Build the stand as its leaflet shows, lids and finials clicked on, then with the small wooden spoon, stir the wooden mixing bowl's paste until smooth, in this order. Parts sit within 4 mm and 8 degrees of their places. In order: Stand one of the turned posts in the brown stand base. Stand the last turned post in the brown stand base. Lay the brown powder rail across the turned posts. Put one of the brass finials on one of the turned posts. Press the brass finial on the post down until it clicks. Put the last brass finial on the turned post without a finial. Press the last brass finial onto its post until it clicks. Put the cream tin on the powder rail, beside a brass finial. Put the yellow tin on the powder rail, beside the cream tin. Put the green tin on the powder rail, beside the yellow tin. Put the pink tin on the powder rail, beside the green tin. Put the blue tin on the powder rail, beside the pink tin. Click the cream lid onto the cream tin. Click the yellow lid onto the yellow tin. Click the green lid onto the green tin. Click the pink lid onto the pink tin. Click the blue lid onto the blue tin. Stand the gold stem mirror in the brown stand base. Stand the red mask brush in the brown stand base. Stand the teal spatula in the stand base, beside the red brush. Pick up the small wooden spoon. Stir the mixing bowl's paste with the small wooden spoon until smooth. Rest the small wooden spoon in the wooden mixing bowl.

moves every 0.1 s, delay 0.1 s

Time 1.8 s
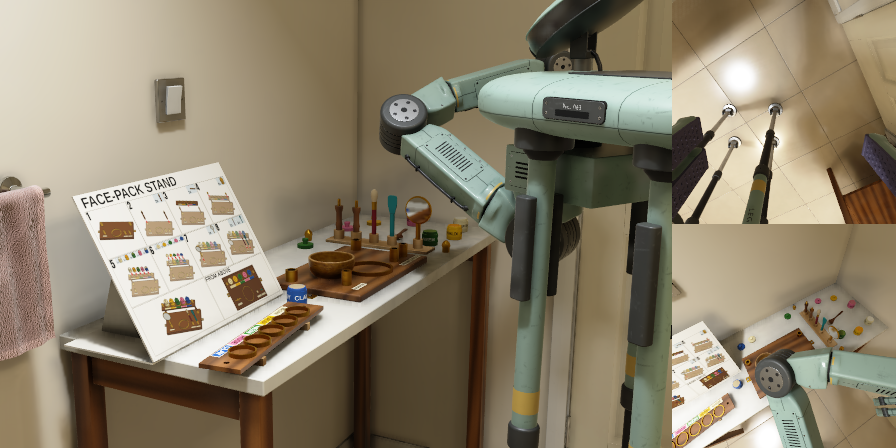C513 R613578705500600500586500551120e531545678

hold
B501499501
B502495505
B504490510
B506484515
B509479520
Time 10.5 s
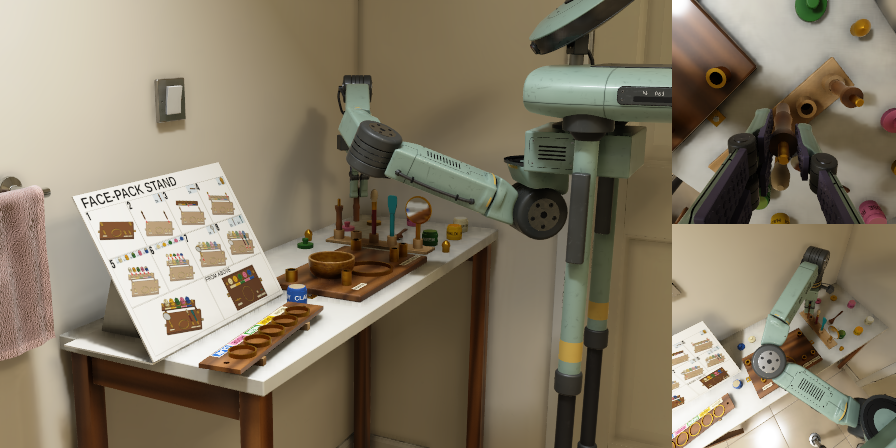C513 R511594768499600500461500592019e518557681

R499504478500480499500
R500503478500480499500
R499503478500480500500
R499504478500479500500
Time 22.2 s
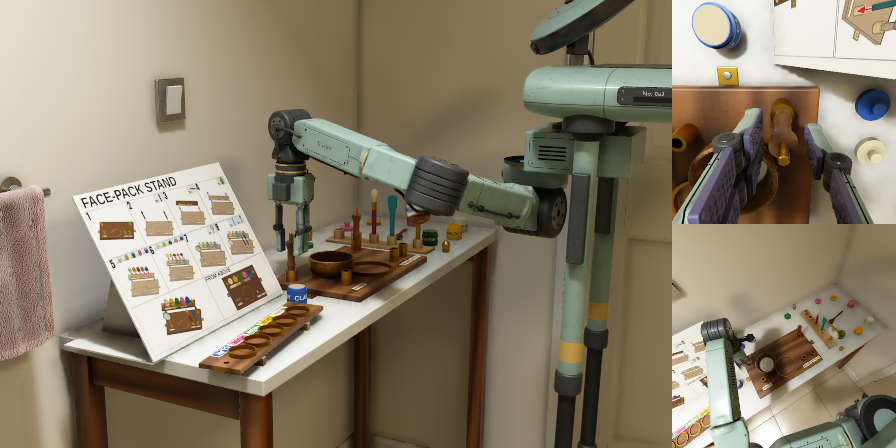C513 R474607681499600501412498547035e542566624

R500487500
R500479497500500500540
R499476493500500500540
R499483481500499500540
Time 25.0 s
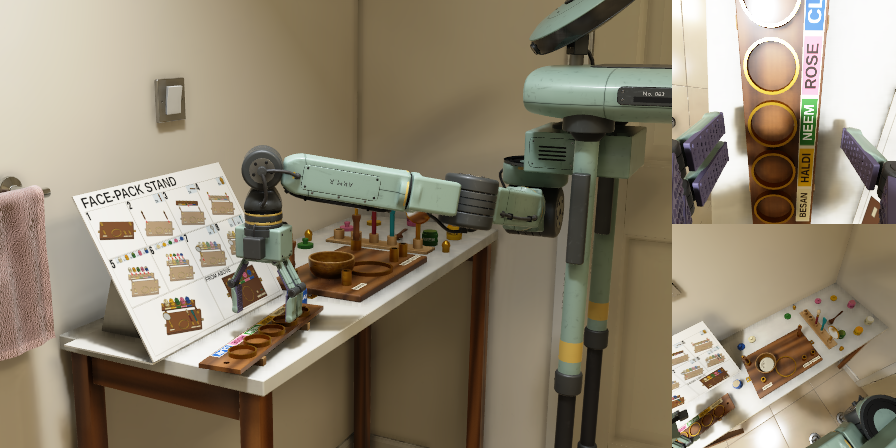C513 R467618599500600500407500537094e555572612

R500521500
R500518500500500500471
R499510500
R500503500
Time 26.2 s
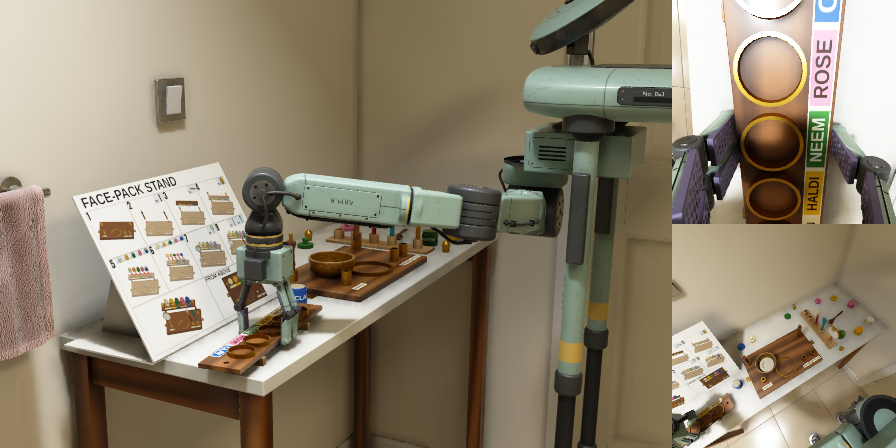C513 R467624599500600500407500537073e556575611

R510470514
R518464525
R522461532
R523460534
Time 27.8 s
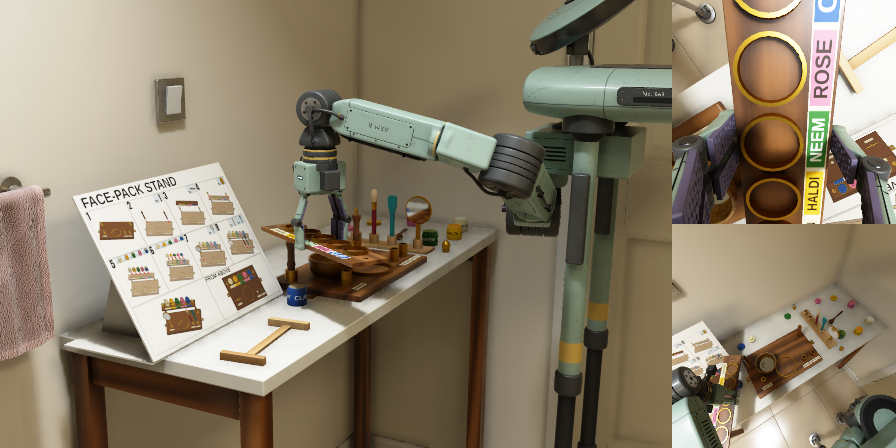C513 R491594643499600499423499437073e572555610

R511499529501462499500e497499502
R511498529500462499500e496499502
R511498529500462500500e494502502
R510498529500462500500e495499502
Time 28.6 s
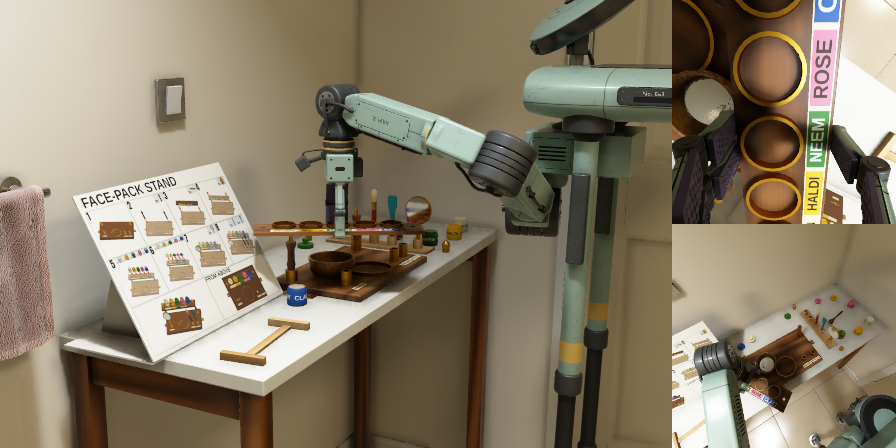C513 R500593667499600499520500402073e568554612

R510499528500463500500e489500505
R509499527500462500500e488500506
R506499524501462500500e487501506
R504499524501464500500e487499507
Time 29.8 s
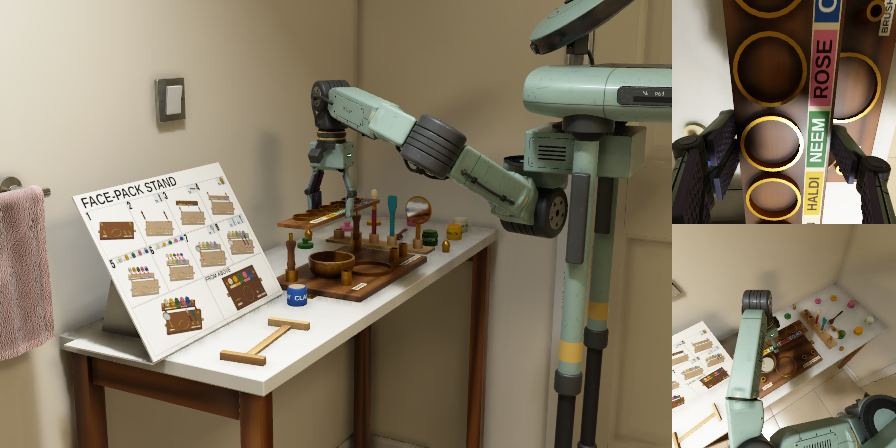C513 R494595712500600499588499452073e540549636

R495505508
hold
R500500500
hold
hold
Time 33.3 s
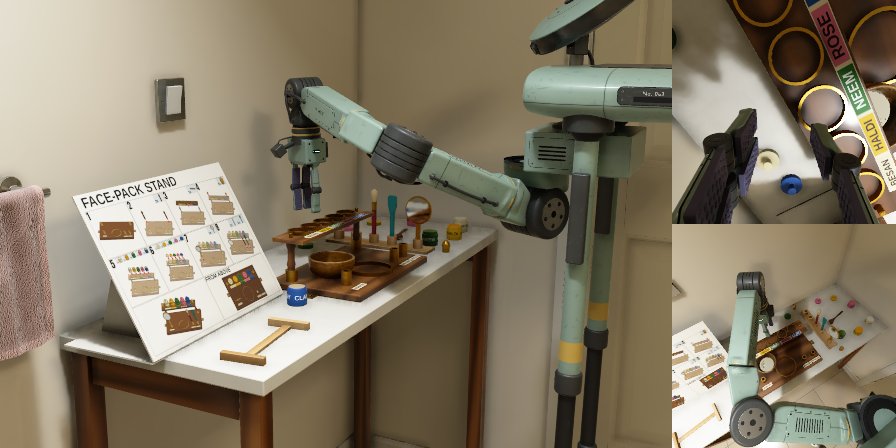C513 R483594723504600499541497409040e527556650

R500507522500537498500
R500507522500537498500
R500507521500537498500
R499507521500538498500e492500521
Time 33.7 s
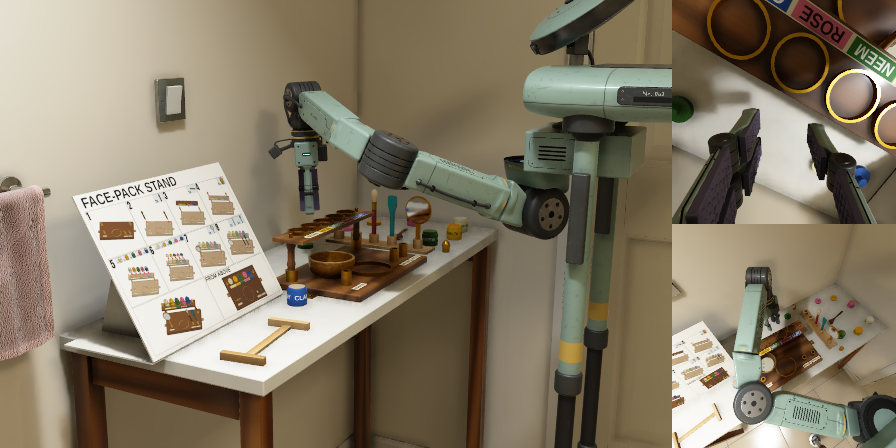C513 R483597732505600496489497401040e522560658

R499507521500537498500e494497521
R500507522500537498500
R500507522500537498500
R499507521500537498500e494502521
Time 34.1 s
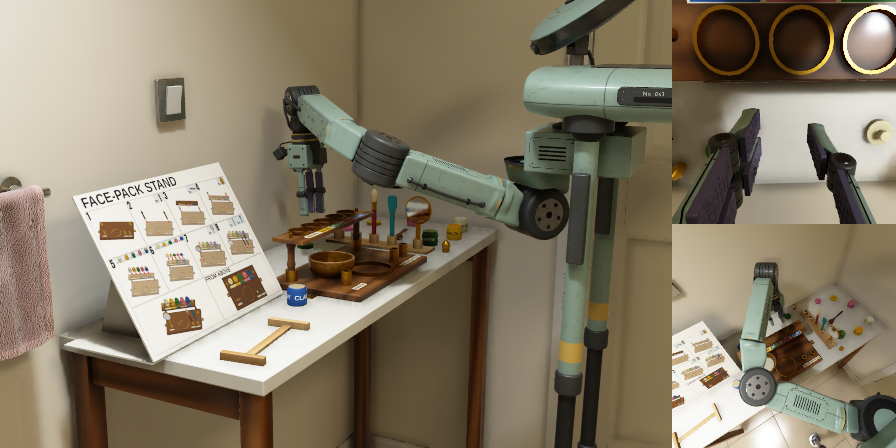C513 R483599741506600493440498420040e519561667

R500507521500538498500e497496520
R500507521500538499500e497498519
R499507521500537499500
R499507521500536500500
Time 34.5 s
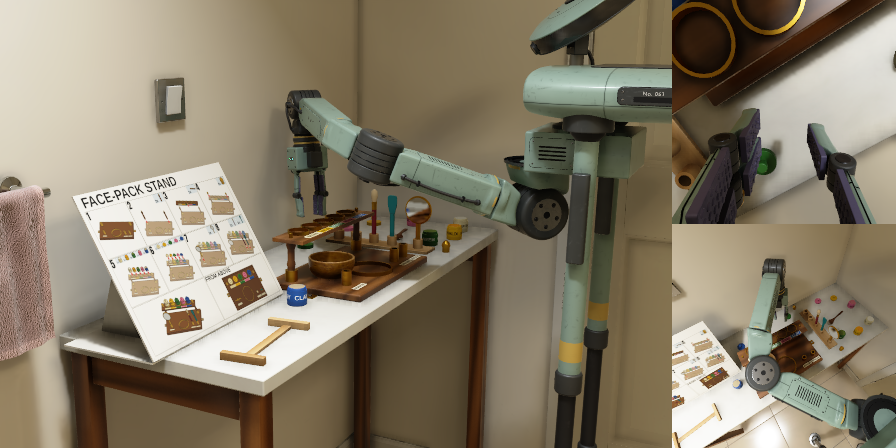C513 R482602749504599490408500461040e517561675

R499507522499536501500
R500507521498536502500
R499507521498536502500
R499507521499536502500
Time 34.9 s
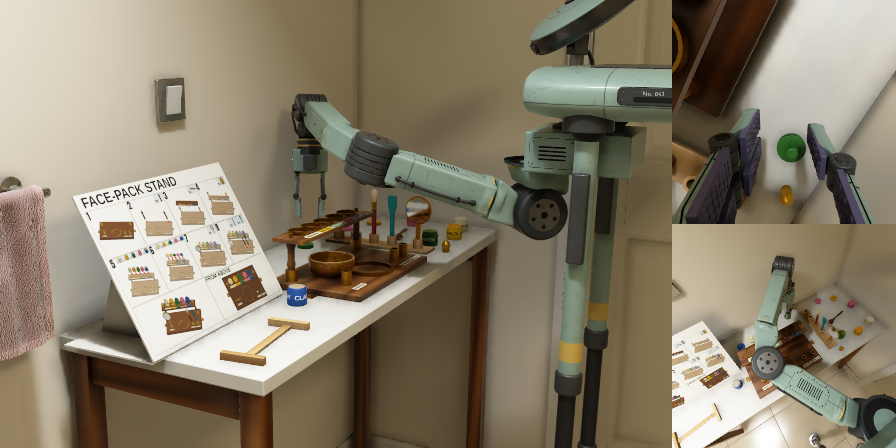C513 R482605758496599487401498512040e516563683

R499506521499536501500
R499506520499536501500
R499507521499537501500
R499507521499537502500
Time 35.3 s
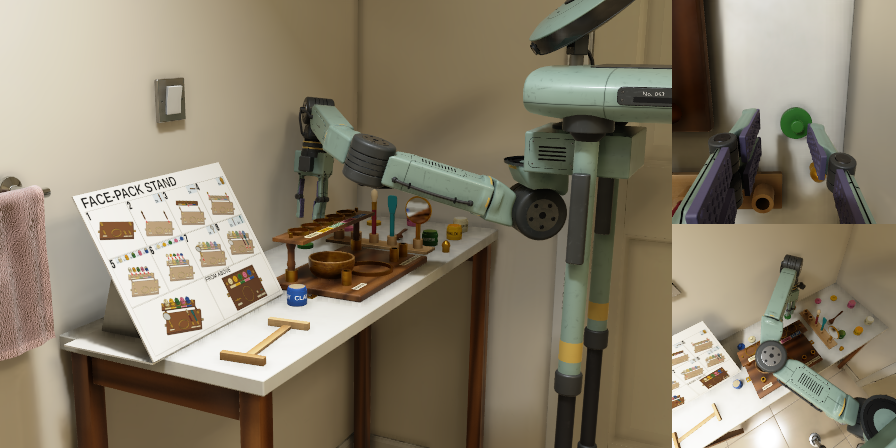C513 R482608767489599490420497559040e515565688

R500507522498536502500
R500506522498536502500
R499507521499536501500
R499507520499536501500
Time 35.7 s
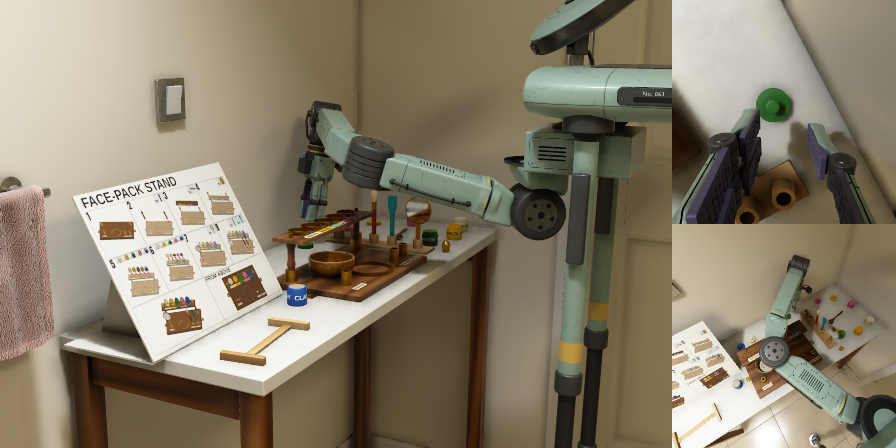C513 R481611775483598494459498591040e514566693

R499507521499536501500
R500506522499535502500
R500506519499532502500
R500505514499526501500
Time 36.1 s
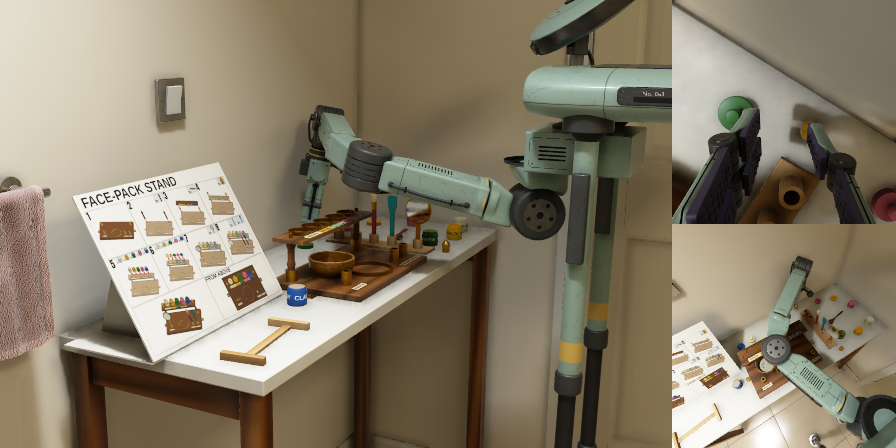C513 R481613784480598502507499600040e514569696

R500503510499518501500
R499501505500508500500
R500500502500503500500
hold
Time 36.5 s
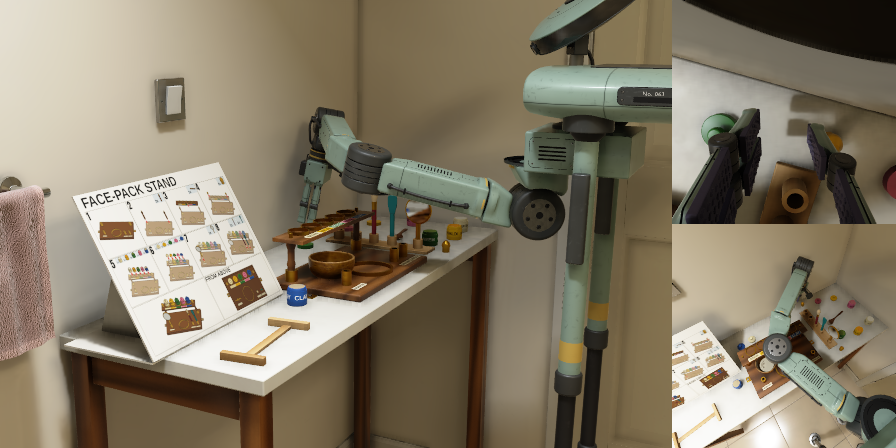C513 R481614786480598505523500597040e514570697

hold
R505501508
R511501516
R518502525
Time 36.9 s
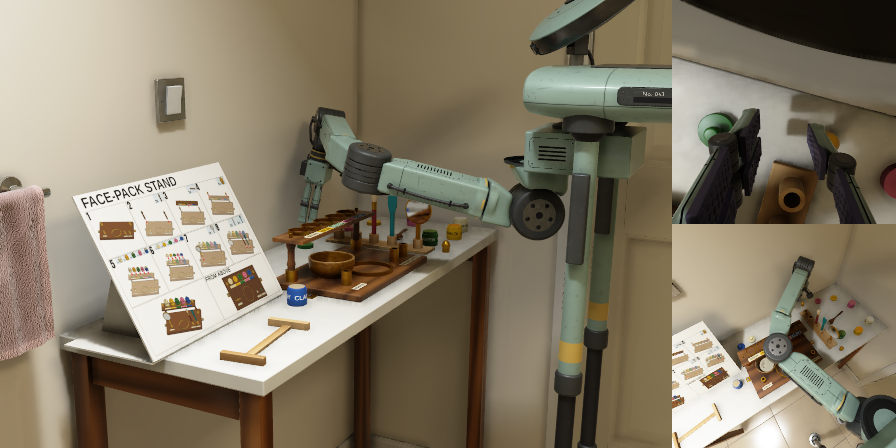C513 R483614790480598505523500597040e514570700

R520504527
R515511521
R507518511
R502521503
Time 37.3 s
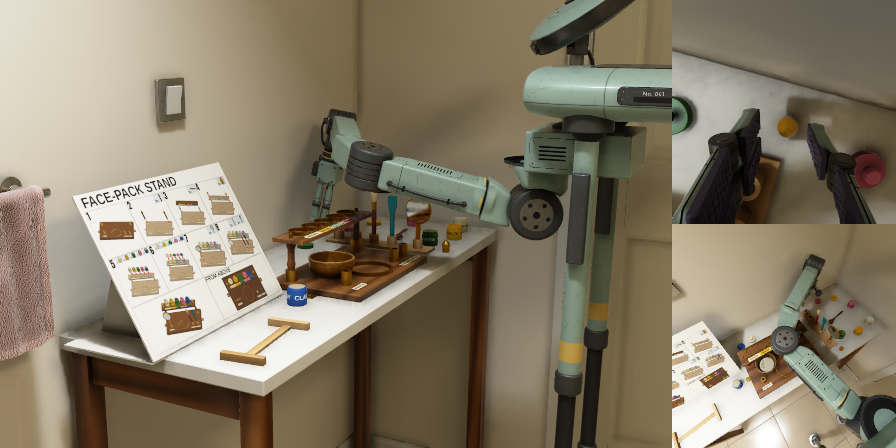C513 R489619798480598504523501597040e515571707

R501519501501500500500
R500511500
hold
hold
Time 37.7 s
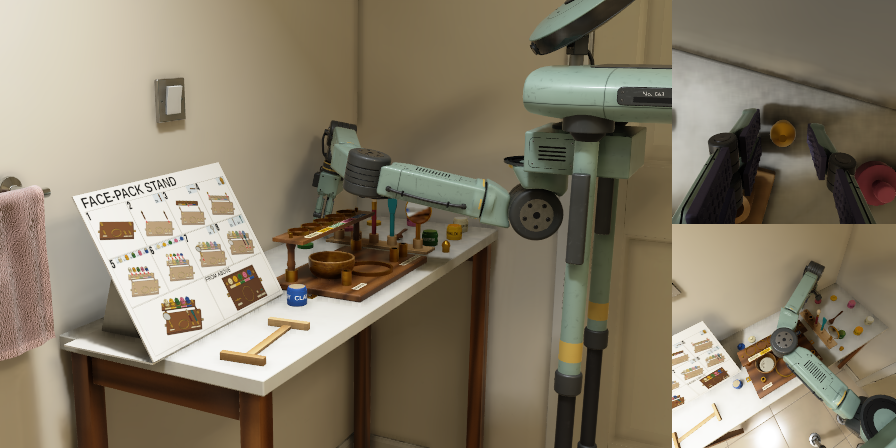C513 R489624798480598505523500597040e515574706

R500500500500500500473
R500500500
hold
hold
hold
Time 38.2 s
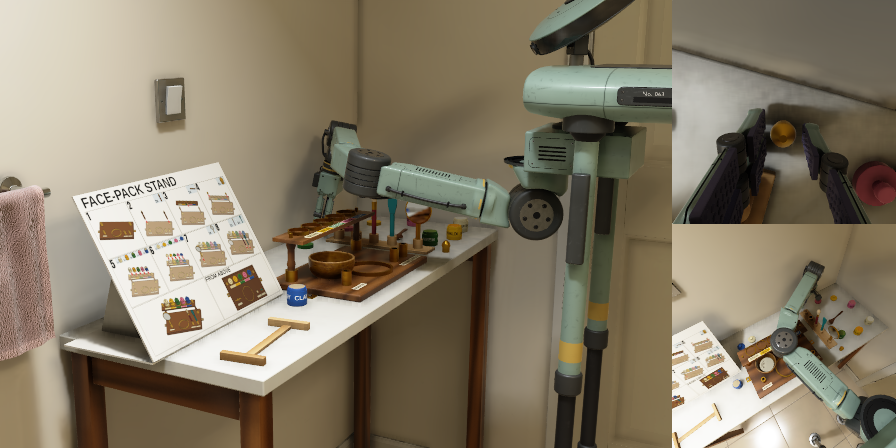C513 R489624798480598505523500597023e515574706

hold
hold
hold
R500498500500500500490
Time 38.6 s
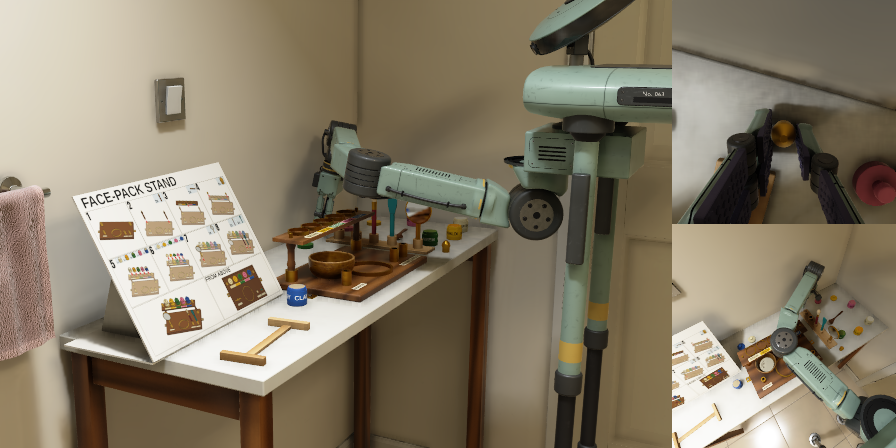C513 R489624798480598505523500597020e515574706

R500491500
R500481499
R499468493
R499462485500499500500e501486490
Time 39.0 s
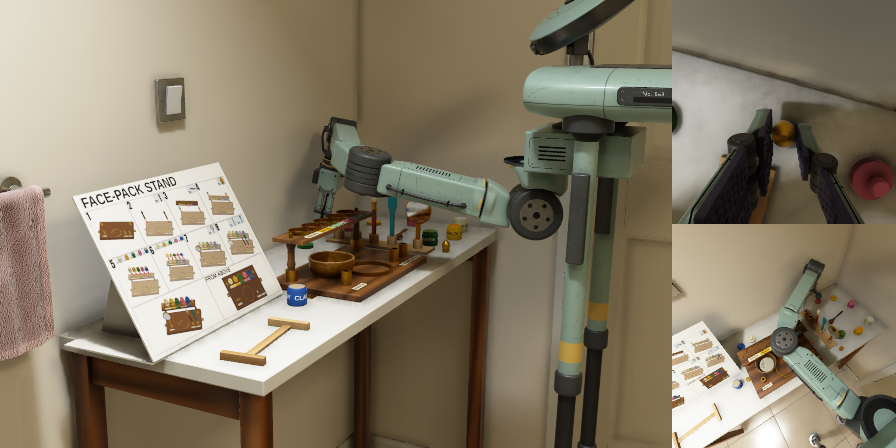C513 R489619798480598505523500597019e515570706

R497468472500493500500e500486478
R495482462500487500500e498490471
R493488452499484500500
R493489447499484499500
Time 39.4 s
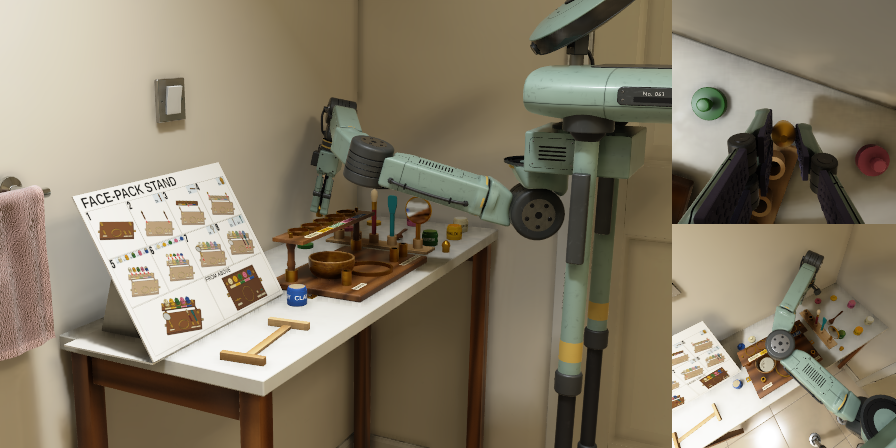C513 R488607786479598503512499599019e515565694

R493488445500484499500
R493489444500484499500
R493488444499484500500
R494489445499485499500
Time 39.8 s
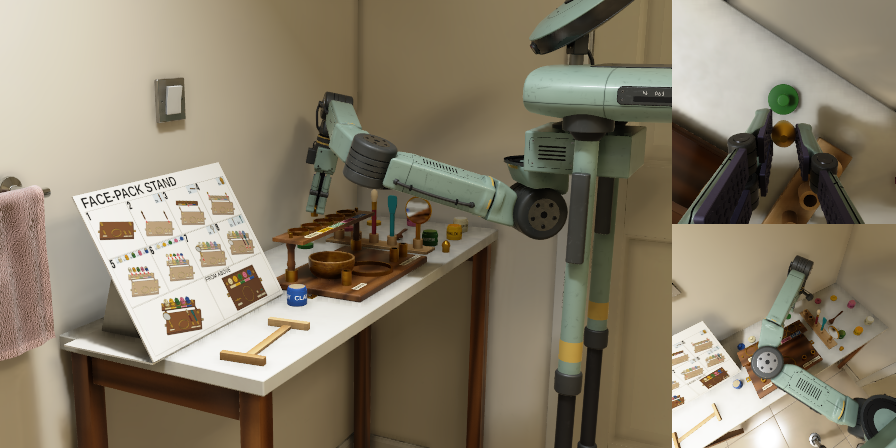C513 R485603763479598499490499599019e516562675

R493488445499485499500
R493488444500484499500
R493488446499484500500
R493488444499484500500
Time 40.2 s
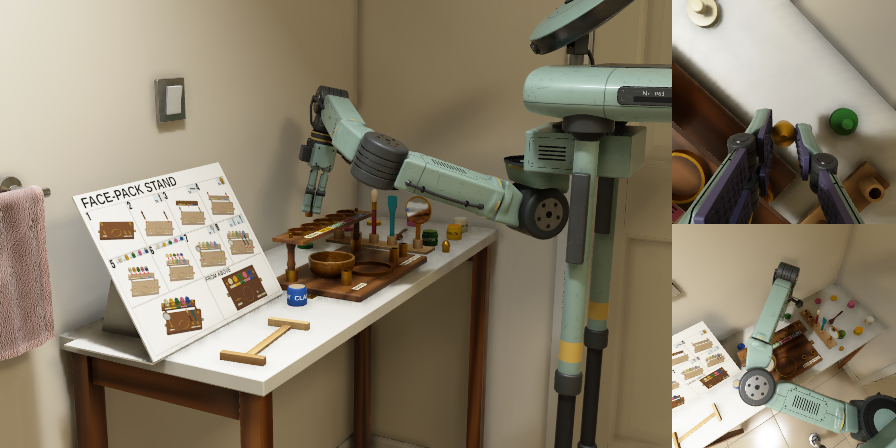C513 R482598741480598494468499595019e521560659

R493489445499485500500e515499466
R493489446500485500500
R493489446500485499500
R494488446500484499500e524487470
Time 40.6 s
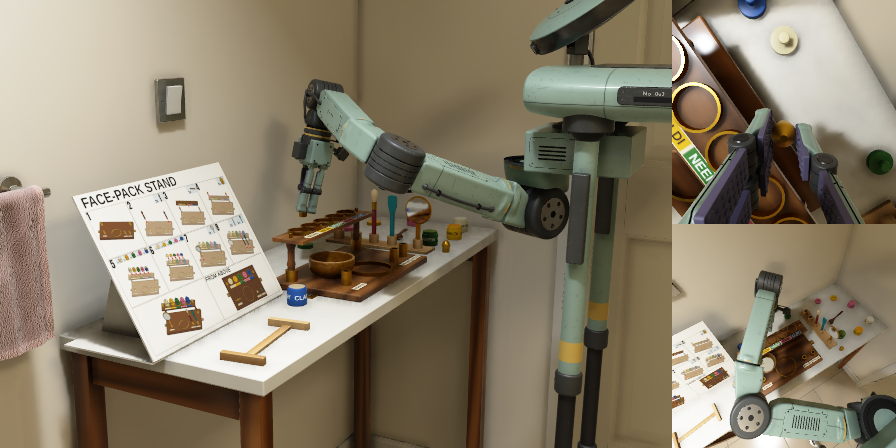C513 R479593718482598490449499586019e528559645

R494488445499484500500e528481472
R494488447499485500500e526484476
R493489447500485500500
R494490451500486500500
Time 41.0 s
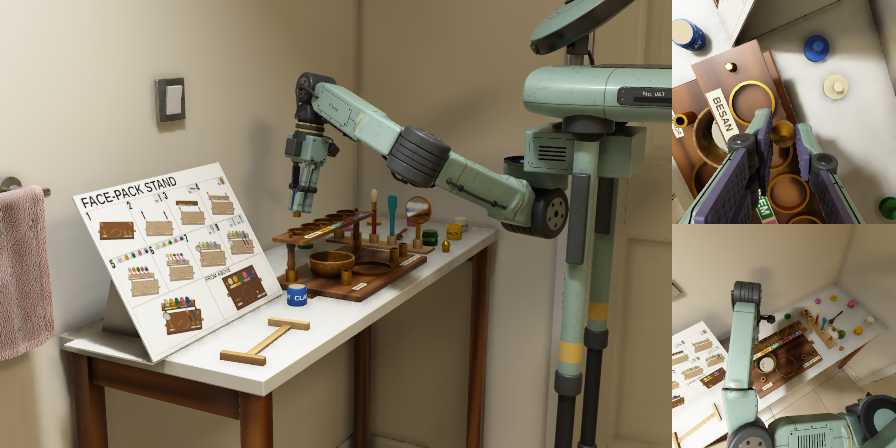C513 R477588696485598486431500573019e539554634

R495492462499489500500
R497494475499493500500
R498497488
hold
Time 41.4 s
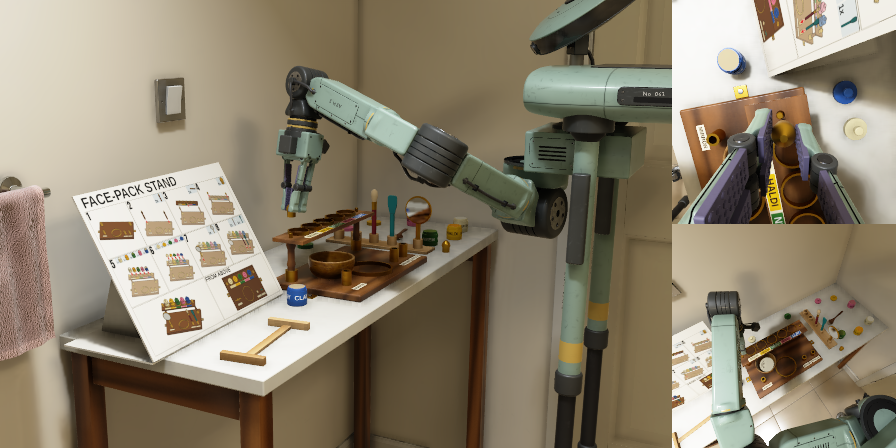C513 R475585682487598484422500562019e543553630

hold
hold
R500509501
R501517500
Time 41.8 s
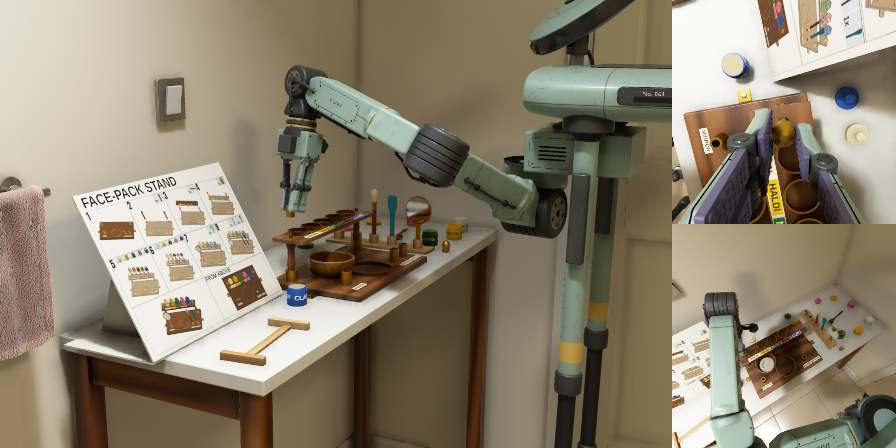C513 R475585682487598484422500562019e543554630

R500521500500500501500
R500519501
R500515500
R500512500
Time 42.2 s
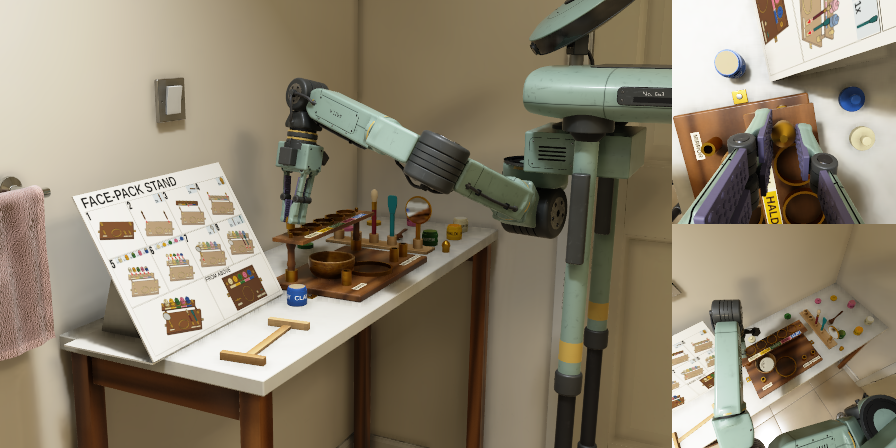C513 R475593682486598484422499563019e543557627

R500506500
hold
hold
R500500500500500500510
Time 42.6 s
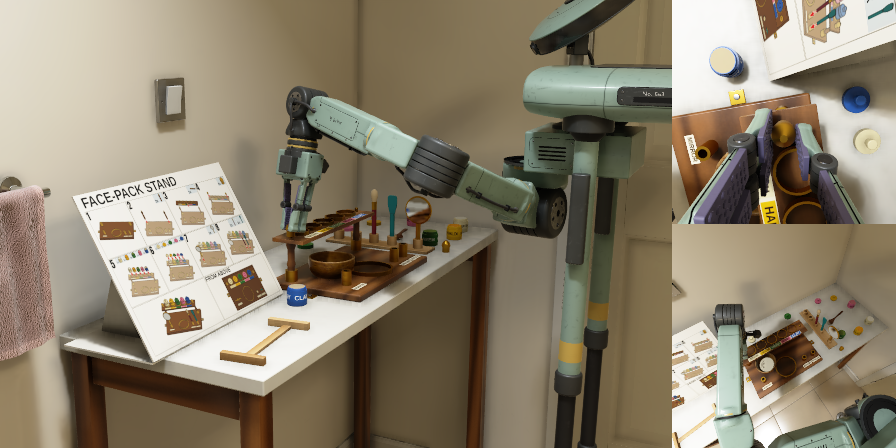C513 R475595682486598484422499562019e543558627

hold
hold
hold
hold
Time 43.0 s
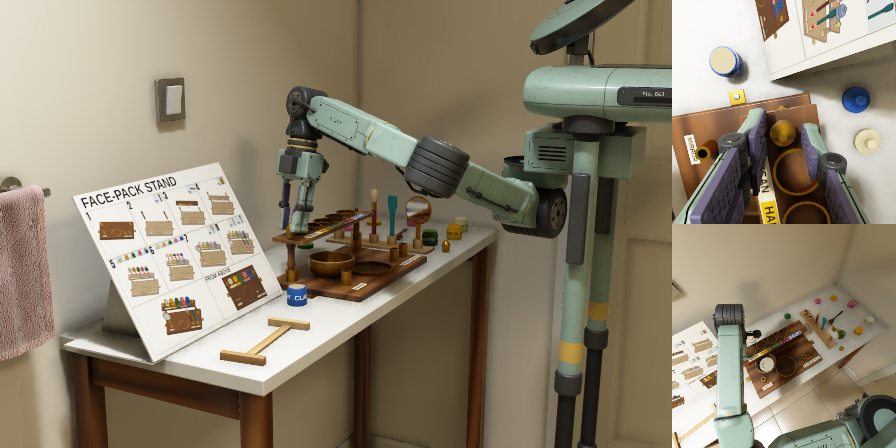C513 R475596682486598484422499562029e543558627

R500498499502500498500
R500497499505500495500
R499495499509500493500
R498494499510500492500
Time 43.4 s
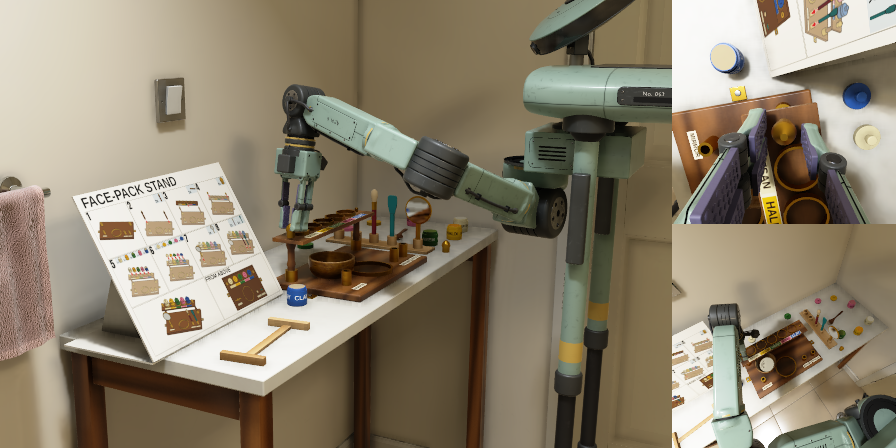C513 R475594682492599490422499562029e542559627

R499494498509500492500
R499496499507500494500e499499501
Re501496501
hold
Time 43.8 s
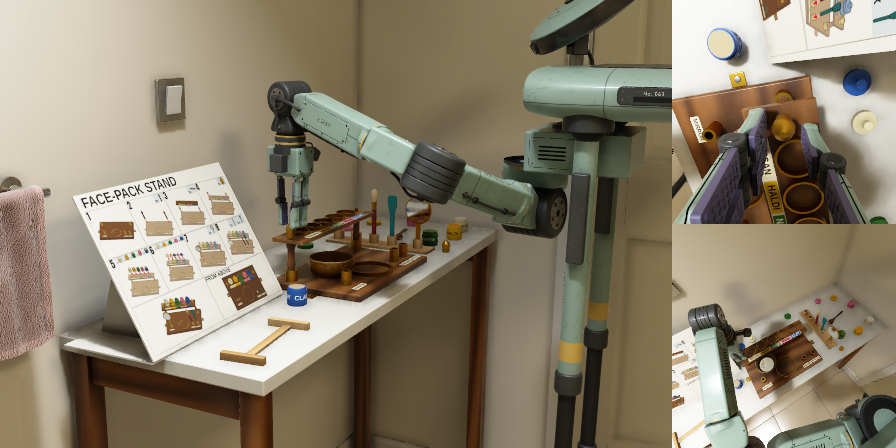C513 R474592681500600500422500562029e541560627

R500500500
R500500499500500500483
hold
R500500500
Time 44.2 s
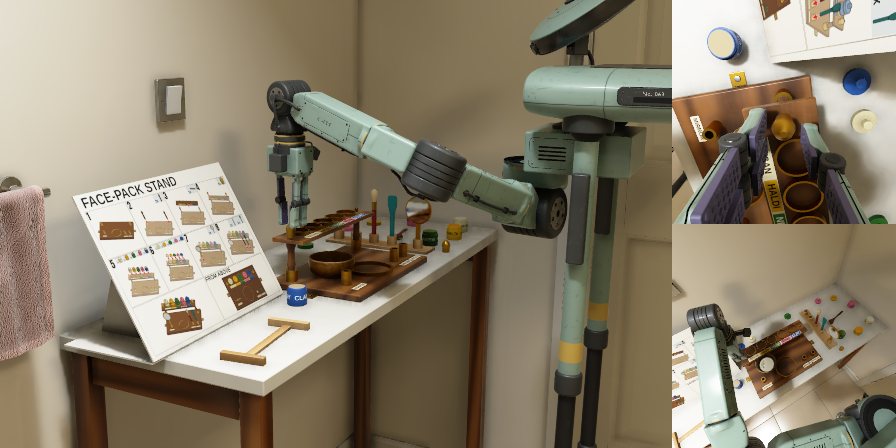C513 R474593681500600500422500562024e542560627

hold
hold
hold
R500501500
R500504500
